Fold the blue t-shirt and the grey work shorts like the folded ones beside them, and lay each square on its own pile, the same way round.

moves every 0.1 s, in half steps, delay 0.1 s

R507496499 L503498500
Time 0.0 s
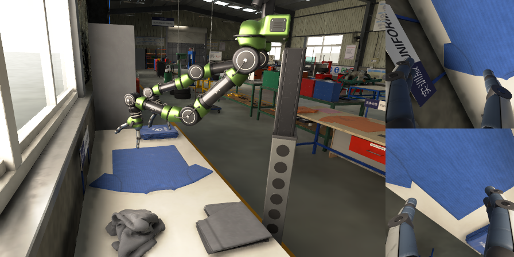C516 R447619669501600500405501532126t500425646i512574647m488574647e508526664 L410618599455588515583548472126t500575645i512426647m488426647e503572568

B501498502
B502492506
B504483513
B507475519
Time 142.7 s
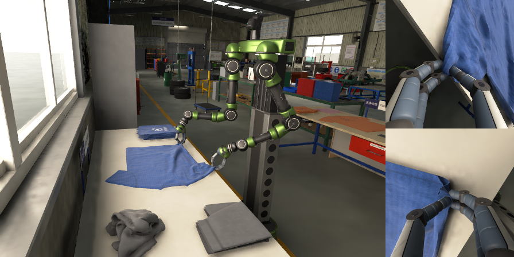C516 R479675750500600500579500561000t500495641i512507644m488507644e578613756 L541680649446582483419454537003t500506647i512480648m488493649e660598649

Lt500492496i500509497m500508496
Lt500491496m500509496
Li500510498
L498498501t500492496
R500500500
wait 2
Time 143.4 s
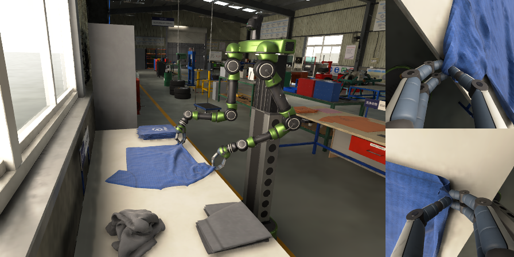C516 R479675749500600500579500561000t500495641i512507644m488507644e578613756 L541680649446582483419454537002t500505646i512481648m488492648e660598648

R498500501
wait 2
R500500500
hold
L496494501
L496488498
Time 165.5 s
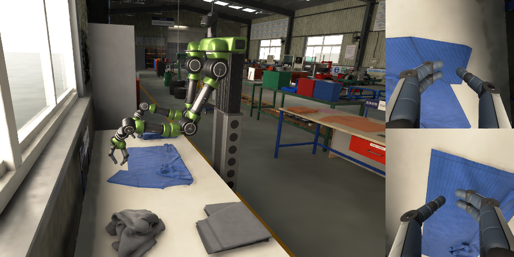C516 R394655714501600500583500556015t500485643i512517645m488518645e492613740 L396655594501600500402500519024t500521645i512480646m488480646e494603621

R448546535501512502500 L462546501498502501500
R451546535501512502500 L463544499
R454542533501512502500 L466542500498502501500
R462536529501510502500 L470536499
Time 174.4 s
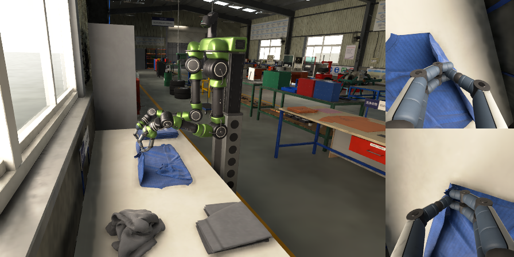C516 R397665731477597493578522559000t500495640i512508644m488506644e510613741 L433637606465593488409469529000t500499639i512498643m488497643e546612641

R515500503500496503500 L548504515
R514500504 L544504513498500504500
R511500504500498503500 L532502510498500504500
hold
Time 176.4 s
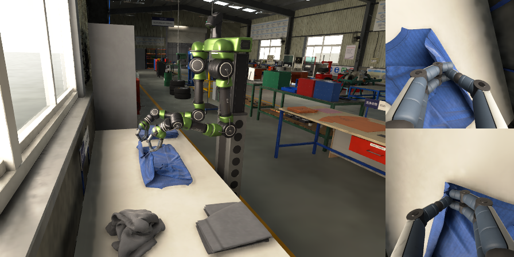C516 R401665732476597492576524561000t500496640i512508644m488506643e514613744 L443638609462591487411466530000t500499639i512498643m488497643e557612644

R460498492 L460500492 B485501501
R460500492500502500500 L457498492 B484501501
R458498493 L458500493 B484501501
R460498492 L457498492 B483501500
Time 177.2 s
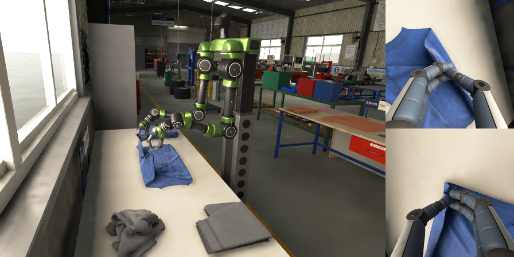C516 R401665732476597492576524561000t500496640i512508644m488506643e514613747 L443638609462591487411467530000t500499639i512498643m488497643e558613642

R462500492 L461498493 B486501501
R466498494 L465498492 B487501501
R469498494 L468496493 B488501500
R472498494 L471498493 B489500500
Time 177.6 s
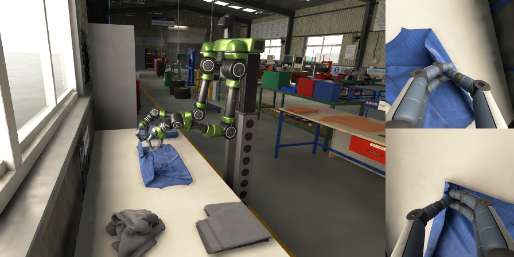C516 R401665731476597492576524561000t500496640i512508644m488506643e514612748 L442638609462592487410467530000t500499639i512498643m488497643e558613641

R475498495 L475498495 B490500500
R479498497 L476500496 B492500501
R482498497 L482498497 B493501501
R486498496 L486498496 B495501500
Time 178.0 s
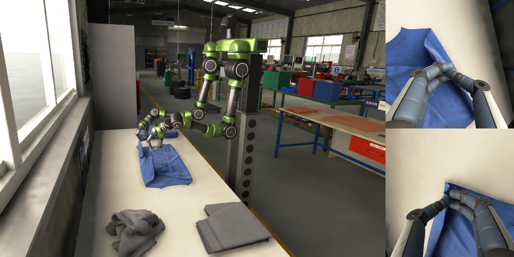C516 R400665732476597492576524561000t500496640i512508644m488506643e513611749 L442638609462591487411466529000t500499639i512498643m488497643e558613641

R490498498 L490498498 B497500500
hold
hold
hold
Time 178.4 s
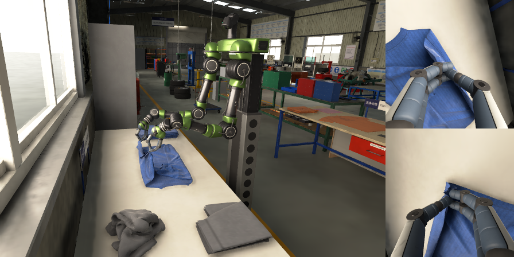C516 R400665731476597492576524561000t500496640i512508644m488506643e513611749 L441638608462591487410466529000t500499639i512498643m488497643e557612640

hold
hold
R506498501 L511500501500500503500
R507498502500498503500 L517502504498500504500
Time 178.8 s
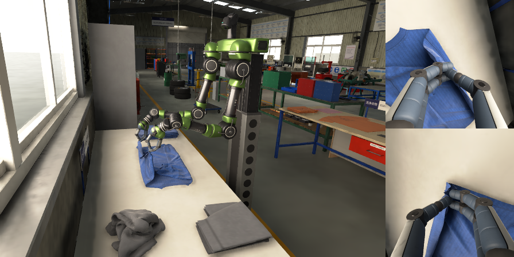C516 R399665731476597492576524561000t500496640i512508644m488506643e513611749 L441638609462591487410467529000t500499639i512498643m488497643e557612640

R510500502499498506500 L526504507498500504500
R511500504499496506500 L532504510498500507500
R513502503499496506500 L539508512498502507500
R513502503501496507500 L543510511496502508500
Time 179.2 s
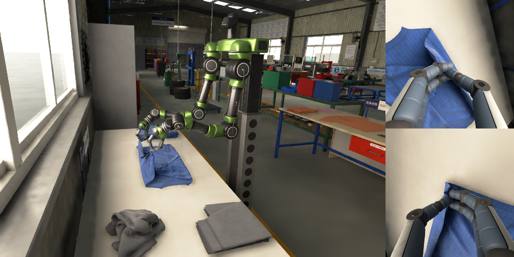C516 R401666732474596492574526562000t500496640i512508644m488506643e515611749 L445639610459590486411464530000t500499639i512498643m488497643e563613643

R514504504499496508500 L546514512495502509500
R517504504499496508500 L547516513496500511500
R517504504499496508500 L550518513496500511500
R517504504499496508500 L551522515496502511500
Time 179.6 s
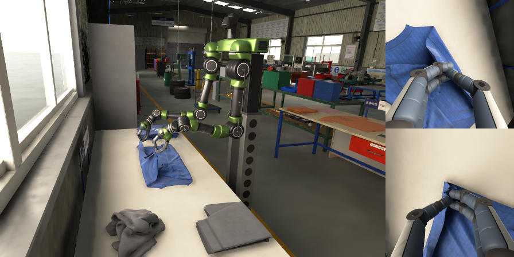C516 R402666732471595491572528563000t500496640i512508644m488506643e518612749 L451640611455588485413461531000t500499639i512498643m488497643e570613645

R517506504499494508500 L553524514495502512500
R517506504499494511500 L553528514495502512500
R517508504499494511500 L551530515495502512500m500517491
R518510506500494510500 L550532513495502512500
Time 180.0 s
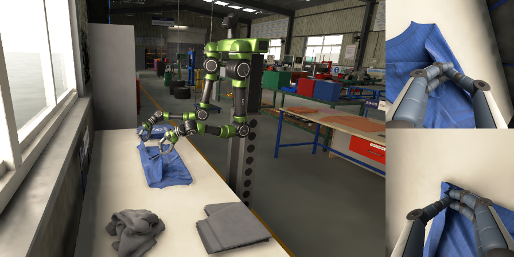C516 R405667733465593489568533565000t500496640i512508644m488506643e523613750 L459645614449584483417456533000t500499639i512498643m488497643e584612651

R517510504500494510500 L548534515495500512500
R517510504499494508500 L547538513495500512500
R517512504498496510500 L543540511495500512500
R514512504498496510500 L542540510496502511500
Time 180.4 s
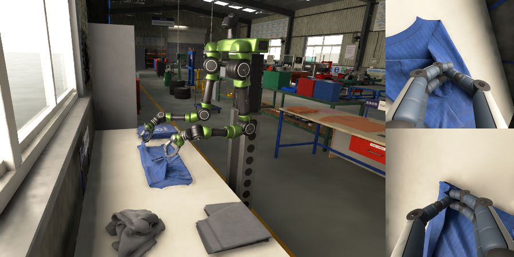C516 R407669734461591488564536568000t500496640i512508644m488506643e526613750 L466650616443580481420452535000t500499639i512498643m488498644e592609655

R513512503500494510500 L539540509496502511500
R513512503500494510500 L536538509496502511500
R513510503499494508500 L532538507496500511500
R511510504499496508500 L528536506495500509500
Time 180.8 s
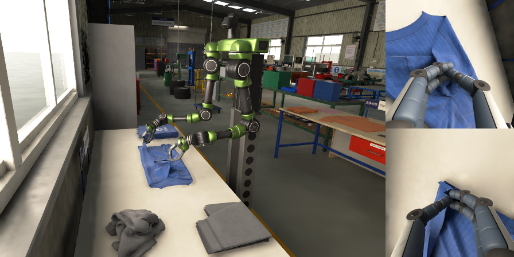C516 R409671734457589486560540569000t500496640i512508644m488506643e529613750 L472657618438576480423448537000t500499639i512498643m488498644e598608658

R510508502 L525534505495502509500
R510508502499496506500 L519532505496502508500
R507508502499496506500 L517528504498502507500
R507506502 L514524504498500507500
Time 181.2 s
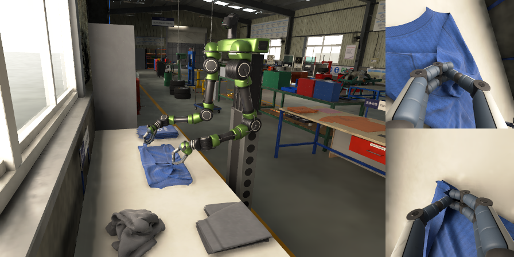C516 R410672734454588485558542570000t500496640i512508644m488506643e530613750 L475662618435573479426445539000t500499639i512498643m488498643e599607660

R506504501 L511514501
hold
hold
hold
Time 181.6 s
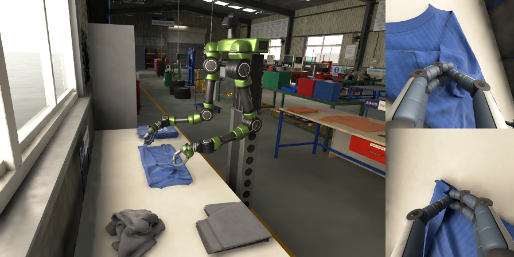C516 R411673734453587485556543571000t500496640i512508644m488506643e531613750 L477665619433571478428443540000t500499639i512498643m488498643e600606660

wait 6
R503500500 L503504503
R506502501 L506510508
R507504502 L509516511
R508506501 L510518512
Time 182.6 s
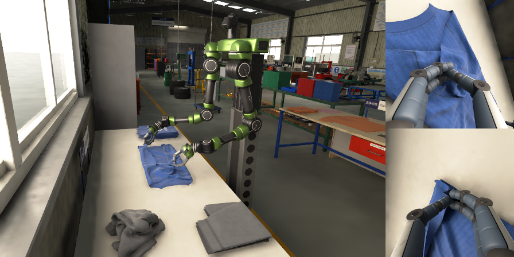C516 R411674734453587485556543571000t500496640i512508644m488506643e531613750 L477665619433571478428443539000t500499639i512498643m488498643e600606660

R507506502 L510518512
R507506502m500484492 L509516511t500484490
R507502502t500513493i500487494m500490495 L508510509t500491495i500508496m500510495
R510498502t500498501i500499499m500502500 L508502506t500504503i500497501m500498500
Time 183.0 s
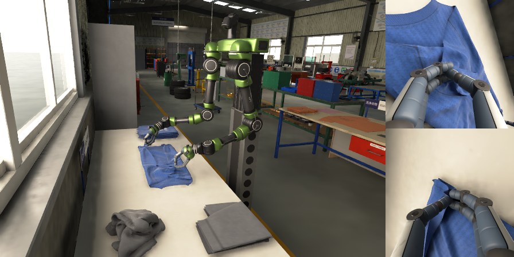C516 R412675735453587485556543571000t500496640i512508644m488506644e532613750 L478668621433571478428443540000t500499639i512498643m488498644e601606660

R510496502t500487505i500509502m500511503 L509498505t500518506i500485504m500485503
R511494504t500485505i500509502m500512503 L511494504t500516506i500490503m500488503
R511494504t500484504i500512502m500513502 L510494502t500518504i500486502m500486502
R511494504t500493501i500506501m500506501 L510494502t500507502i500495501m500495501
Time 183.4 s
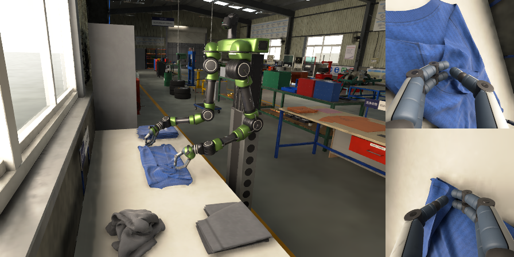C516 R413675735453587485556543571011t500486644i512514646m488513646e533613750 L479668622433571478428443540007t500512644i512488646m488488646e602606660

R511494504t500494500i500506500m500506500 L508494501t500508500i500491500m500492500
R510494502i500504500 L510492502t500505500i500494500
R508490501502496499500 L508490504501502494500
R506488501505494496500 L508488504501504492500
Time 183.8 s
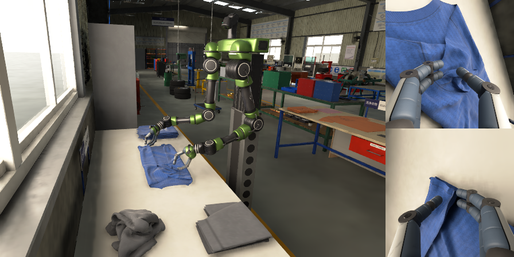C516 R414674736453587484556543571029t500476645i512522646m488522646e534613749 L481667622433571478428443540027t500523645i512478646m488478646e604605661

R506482501505490493500 L508484504503506487500
R507480502506488492500 L510482502503508485500
R508476504507486489500 L510480502503508479500
R511476504508486488500 L510478502504508476500
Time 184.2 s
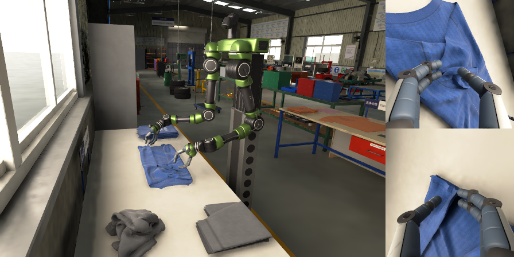C516 R415672736456588485554540574030t500476645i512523647m488523646e534613749 L482666623436575481426447541029t500524645i512477646m488477646e604605662

R511474504509486485500 L508476501504508476500
R515474506509484485500 L507474499504508473500
R518472506510484484500 L504472499504510473500
R521472506510482484500 L502470499506510472500
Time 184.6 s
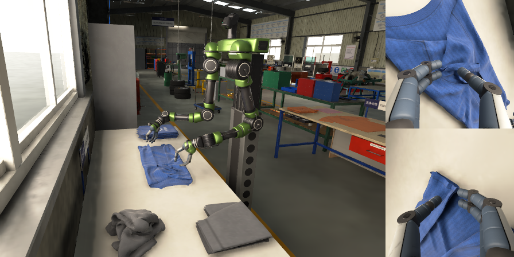C516 R417668736463592485550533580030t500476645i512523647m488523646e532613750 L483662623445582485422456544030t500524645i512477646m488477646e602605662

R523472509510482484500 L497468500504510471500
R528472508512480483500 L494468502504510471500
R532472510512480483500 L488468505504510471500
R536472512512480483500 L485468507504510471500
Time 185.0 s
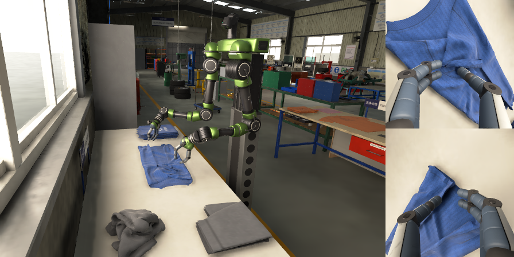C516 R421663738474596488544523587030t500476645i512523647m488523646e529613750 L483657624460591491418469548030t500524645i512477646m488477646e596608658

R540472514510482484500 L479466509504510471500
R543472514510482484500 L476466512504510471500
R545474514510482484500 L473466512506510472500
R547476513510482484500 L470466514504510473500
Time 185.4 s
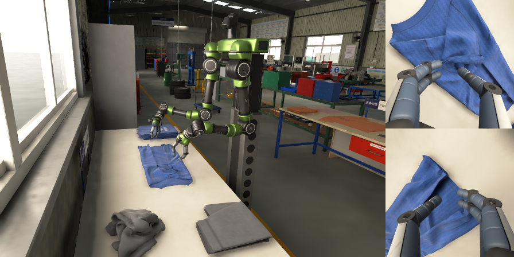C516 R427659740484598492536514592030t500476645i512523647m488523646e528613750 L479652625475597495417481552030t500524645i512477646m488477646e586611652

R548476515510484484500 L469468515504510473500
R548478515509484485500 L467470517504510476500
R547480516509486485500 L467472514505510478500
R545482514508486488500 L467474514503508479500
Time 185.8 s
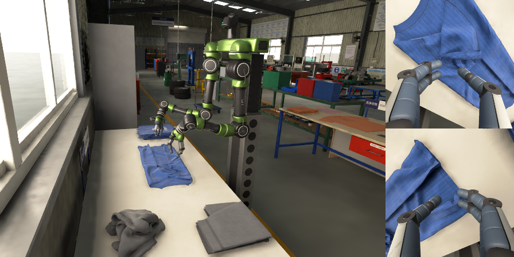C516 R435656742493600496528506596030t500476645i512523647m488523646e529613750 L475648628488599498418492556030t500524645i512477646m488477646e573613646

R541484513507488489500 L469476513503508482500
R537486511505490491500 L473480512503506485500
R526490507504492492500 L482484507501504489500
hold
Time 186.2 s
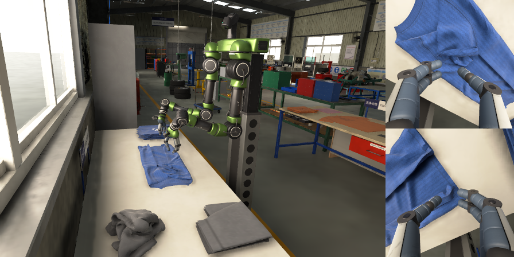C516 R441654744499600499522501598030t500476645i512523647m488523646e530613750 L470644629498600500420499560030t500524645i512477646m488477646e563613643

hold
L501498502
hold
hold
hold
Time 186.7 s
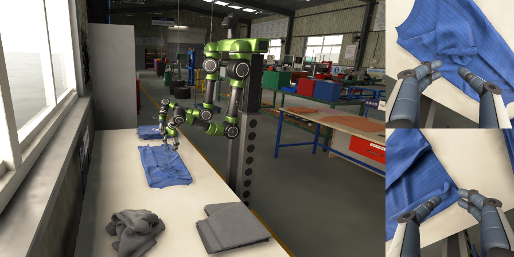C516 R442653744500600500521500598030t500476645i512523647m488523646e530613750 L469643630500600500420500560030t500524645i512477646m488477646e562613643

R503500497 B500499500
R505500496 B501497500
R508500494 B501496500
R508500491 B502495500
R511500488 B502493500
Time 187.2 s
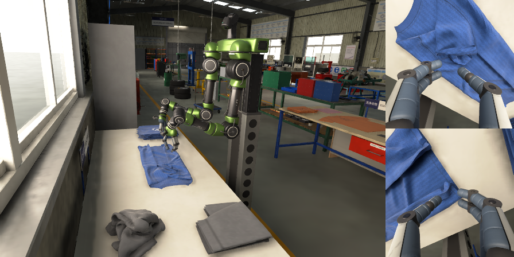C516 R442653745500600500521500598030t500476645i512523647m488523646e530613751 L468644631500600500420500560030t500524645i512477646m488477646e561613644

R514498483 B502492500
R515498480 B502491500
R518498478 B503490500
R518498475 B504489500
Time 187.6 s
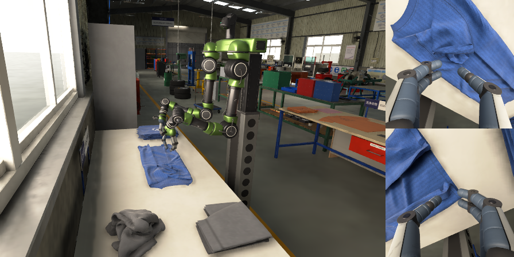C516 R442653745500600500520500598030t500476645i512523647m488523646e530613753 L467644634500600500420500560030t500524645i512477646m488477646e560613646

R520500473 B504488500
R520500471 B504487500
R523500471 B504486500
R526498468 B504486499
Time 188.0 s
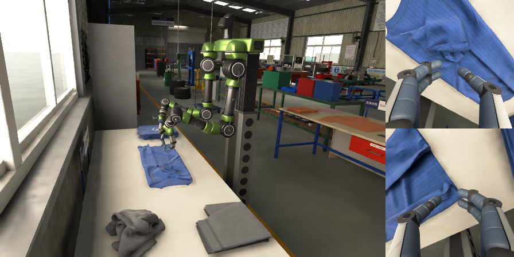C516 R441653745500600500521500598030t500476645i512523647m488523646e530613759 L463644638500600500420500560030t500524645i512477646m488477646e556613652

R527498467 B504485499
R528498464 B504485500
R526498463 B505484500
R526500463 B505484500
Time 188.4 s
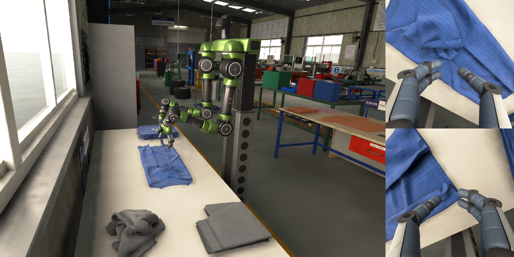C516 R442653746500600500521500598030t500476645i512523647m488523646e530613765 L459643644500600500420500560030t500524645i512477646m488477646e552613658

R526500463 B505484500
R526500463 B504484500
R529498463 B505484500
R529498463 B505484500
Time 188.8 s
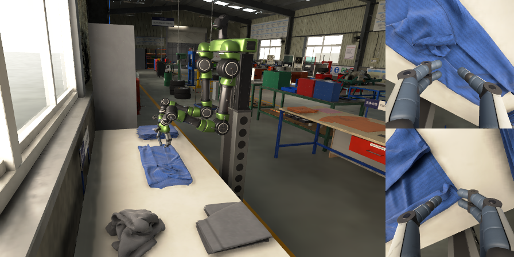C516 R441653746500600500521500598030t500476645i512523647m488523646e530613772 L455644650500600500420500560030t500524645i512477646m488477646e548613664

R526498463 B505484500
R526500463 B504485499
R526500466 B504486499
R525500467 B504486500
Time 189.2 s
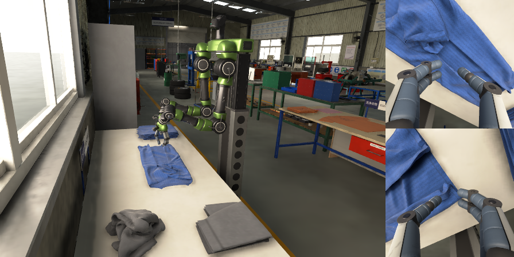C516 R441653746500600500521500598030t500476645i512523647m488523646e529612779 L451644656500600500420500560030t500524645i512477646m488477646e544613669

R523498468 B504486500
R523498471 B504488500
R521498472 B503489500
R520498473 B503490500
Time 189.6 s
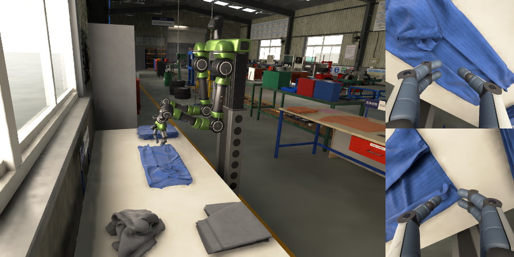C516 R442653746500600500521500598030t500476645i512523647m488523646e527612785 L447643661500600500420500560030t500524645i512477646m488477646e540613674

R519498476 B503490500
R516500479 B502492500
R513500481 B502493500
R511500485 B502494500
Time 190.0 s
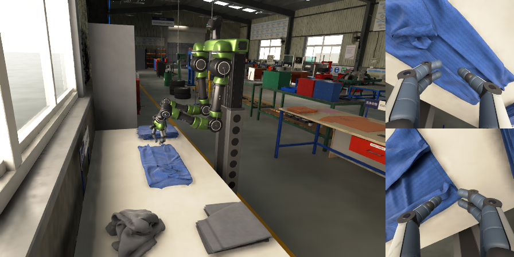C516 R442653745500600500521500598030t500476645i512523647m488523646e526612790 L445644665500600500420500560030t500524645i512477646m488477646e538613677

R511498488 B501495500
B501497500
R506498495
hold
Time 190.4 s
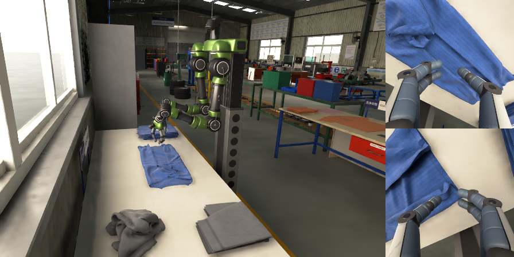C516 R442653745500600500521500598030t500476645i512523647m488523646e526612791 L444643666500600500420500560030t500524645i512477646m488477646e537613679

hold
hold
hold
hold
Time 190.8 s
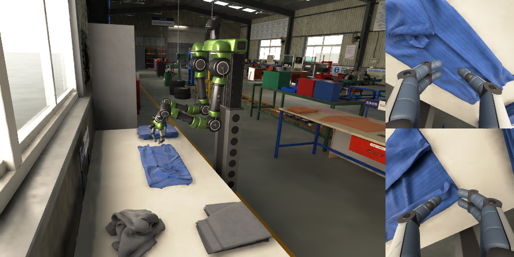C516 R442653745500600500521500598030t500476645i512523647m488523646e526612791 L444644666500600500420500560030t500524645i512477646m488477646e537613679

R504502502500498500500 L491500515500502500500
R506504501500496500500 L482500528500504500500
R510506500500494500500 L472502541500508500500
R511506501500494500500 L467504551500508500500
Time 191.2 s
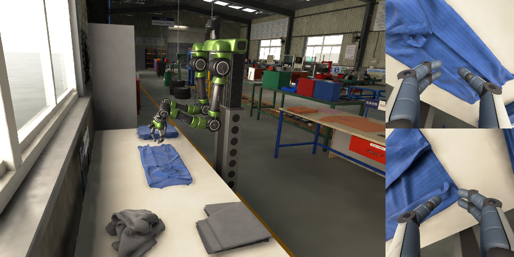C516 R443654745500600500519500598030t500476645i512523647m488523646e526611791 L442644669500600500421501562030t500524645i512477646m488477646e536613678

R514508501500492500500 L462504557500510500500
R517510502500492500500 L457506564500512500500
R517512502500490500500 L455510568501512502500
R518512500500490500500 L452512573501512502500
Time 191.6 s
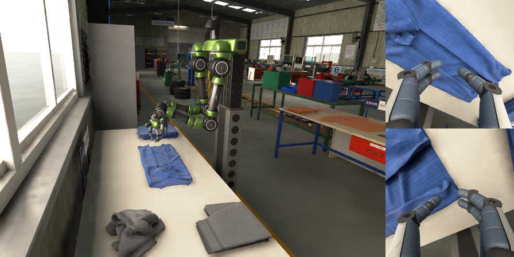C516 R445655745500600500515500599030t500476645i512523647m488523646e527611792 L435645679501600500425501566030t500524645i512477646m488477646e530612679

R518512500500490500500 L451514576501512502500
R520514502500488500500 L448516579501514502500
R521514501500488500500 L450518580501514502500
R521514501500488500500 L448520582500516500500
